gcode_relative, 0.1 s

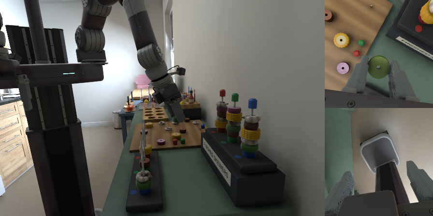R 310 -114 230, 0 0 -100, -26 -97 0, 94. L 459 354 147, 8 39 -92, 98 -21 0, 36. Base. Camera 921 -23 317, -81 55 -23, 57 82 -4

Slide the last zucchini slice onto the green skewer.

T2 G91 G1 X4.8 Y-20.6 Z8.9 A0.0 B0.0 C0.0 S33.7
